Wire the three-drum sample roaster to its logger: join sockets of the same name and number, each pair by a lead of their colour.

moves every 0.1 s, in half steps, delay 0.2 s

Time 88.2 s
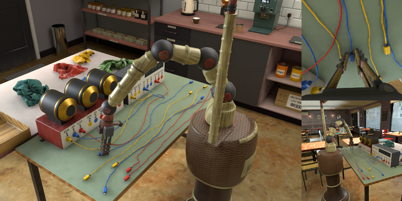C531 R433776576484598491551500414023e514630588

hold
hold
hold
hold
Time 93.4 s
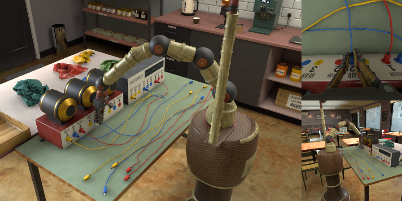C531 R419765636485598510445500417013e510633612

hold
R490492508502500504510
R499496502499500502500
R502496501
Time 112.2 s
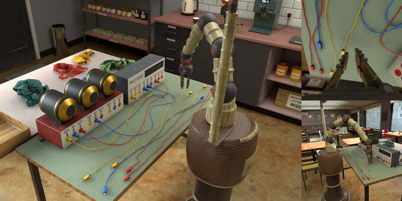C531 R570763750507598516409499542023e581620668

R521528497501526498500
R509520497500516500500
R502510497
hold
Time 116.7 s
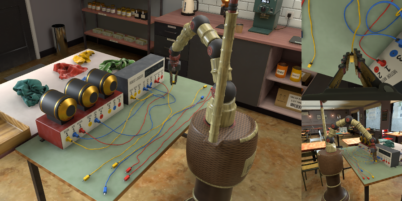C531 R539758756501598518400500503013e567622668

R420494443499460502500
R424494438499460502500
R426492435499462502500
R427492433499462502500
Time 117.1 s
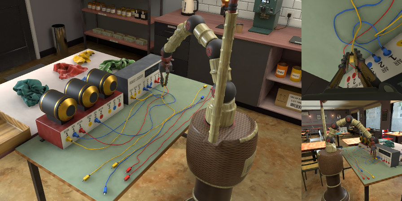C531 R521757746496598518403501474013e560620663

R429494430499462502500
R430496428499462502500
R430496428499462502500
R431498431500460500500
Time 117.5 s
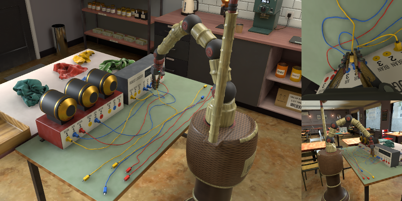C531 R504756730490598516416500446013e554617656

R434510438500460500500
R437520450499462502500
R450530471499468502500
R463530487499474502500
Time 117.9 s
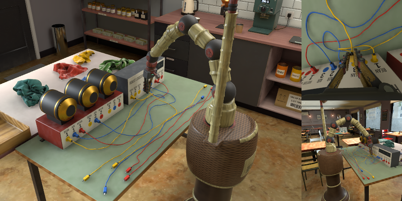C531 R489759718487598513434501425013e548619652

R479522498499484502500
R492512502
hold
R503498499
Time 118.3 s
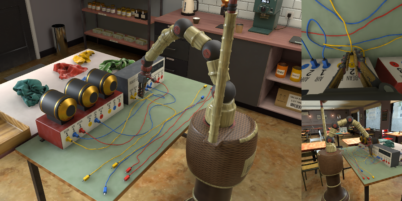C531 R483764716485598510444500417013e544623654

hold
hold
hold
hold
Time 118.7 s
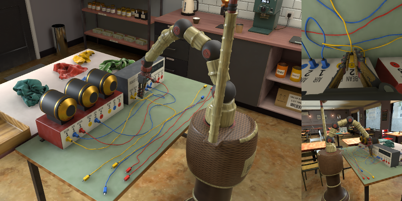C531 R483764717485598510444500417013e544623654

R503498499
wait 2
R502496501
hold
R503496499
hold
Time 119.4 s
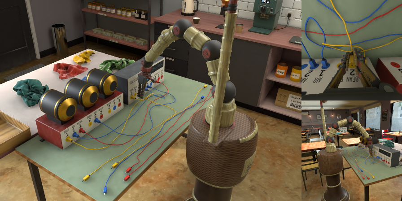C531 R483765717485598510444500417013e544623654

R500496500
R496496502
R493496503
R492496504
R491496506501500503500
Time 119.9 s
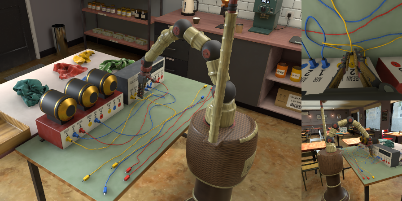C531 R482765718485598510444500417013e543624654

R491494506502500504500
R493494507
R489492509502500504500
R485492511504500505500
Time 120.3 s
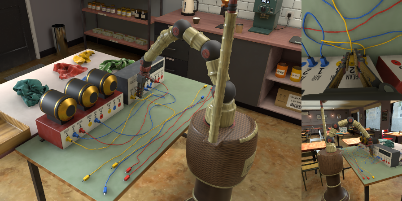C531 R481765719484598510444500417013e543625655

R484490513
R485490511
R480490515504500505500
R476490517
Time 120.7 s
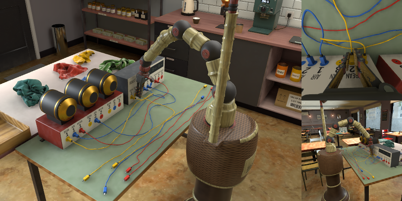C531 R480765719484598510444500417013e542626656

R475488519505500506500
R474488521507500507500
hold
hold
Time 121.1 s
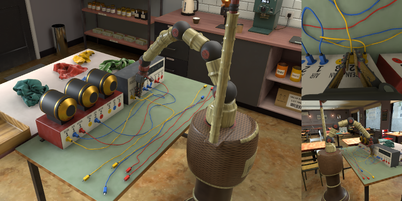C531 R479765720484598510445500417013e541627656

R490492508502500504510
R499496502500500500500
R500496500
R501496498502502501500
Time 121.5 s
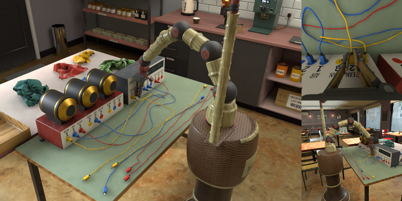C531 R479765720485598509445500417013e541627656

hold
R505496496
hold
hold
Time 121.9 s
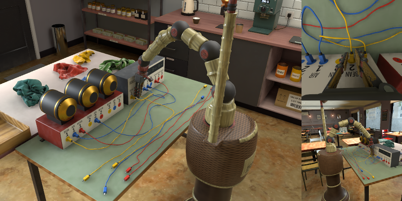C531 R478765720485598510444500417023e541626656

hold
hold
R509484494
R517468485500498500500
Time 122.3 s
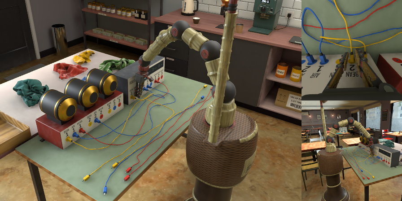C531 R479764720485598510444500417023e541626656

R521454469500492500500
R516454448500486500500
R499466424500480500500
R481486404500476500500
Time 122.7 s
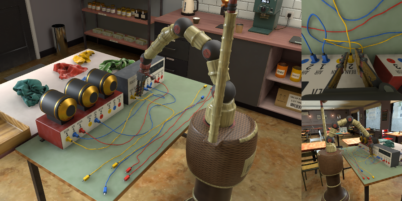C531 R482756712484598510450500413023e545619650

R469498394498476499500
R464502390498476499500
R464500390500476500500
R466502390500476500500
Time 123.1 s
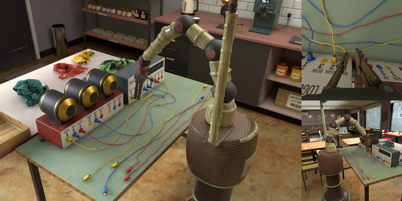C531 R476756693483598507464501407023e544614640

R466500390497474501500
R468502391497474501500
R467500393497476501500
R466500390497476501500
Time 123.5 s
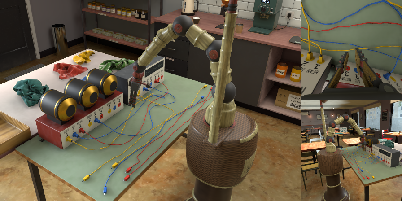C531 R467757667482598504483501401023e540612630

R466500390499476502500
R465502391499476502500
R465502391497474501500
R465500391497474501500
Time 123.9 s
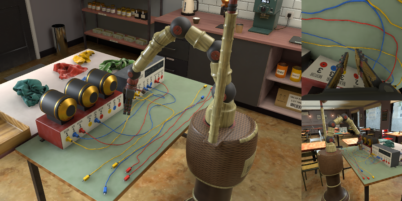C531 R459758644482598501501501400023e537612620

R465500391499476502500
R468500391499476502500
R466502390497476501500
R465500391497476501500
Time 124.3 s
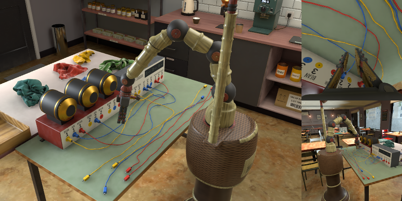C531 R452759624482598498516501401023e532613610

R465500391497474501500
R465500391499474502500
R467502393499476502500
R468500391499476502500
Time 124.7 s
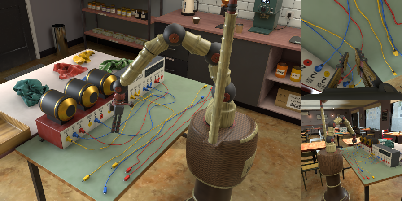C531 R443760599483598494536501407023e527615600

R468500391497476501500
R465500391497476501500
R465502391497476501500
R467502393499474502500
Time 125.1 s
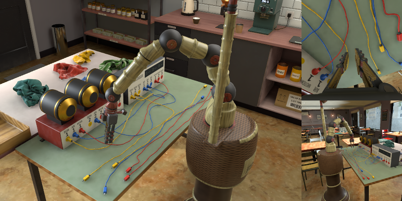C531 R435761576485598491551500414023e522620589

R467500393499474502500
R467500393499476502500
R467502393497476501500
R467504393497476501500
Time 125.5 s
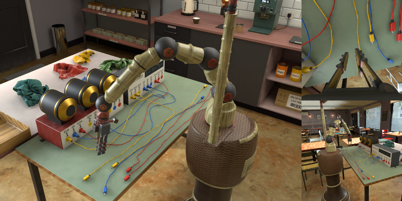C531 R427762553486598489566501425023e516626579

R470514402499476502500
R474522417499476502500
R483528443497478501500
R490526464497484501500
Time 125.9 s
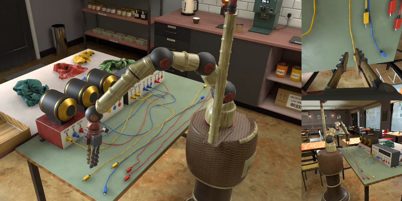C531 R421765535489599487577500436023e511636569

R499518487499490502500
R502508497
hold
hold
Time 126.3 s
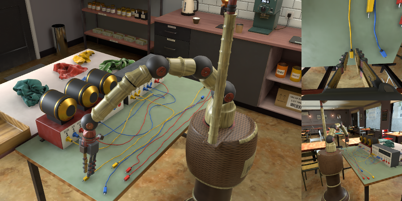C531 R419770530490598486582500443023e508641566

hold
R502504501
R502510501
R502518501
R500520500500502500500
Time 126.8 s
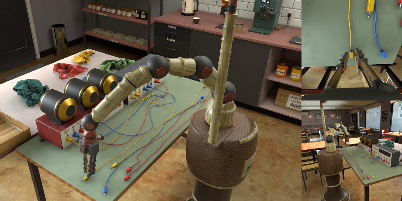C531 R419772530490598485582500443023e508642566

R502518501
R502510501
R503502499
R504498501499500502500
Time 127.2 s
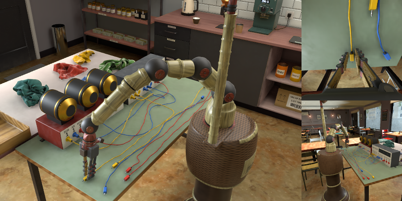C531 R418776530490598486581500442023e506645566

hold
hold
R503500499500500500477
hold
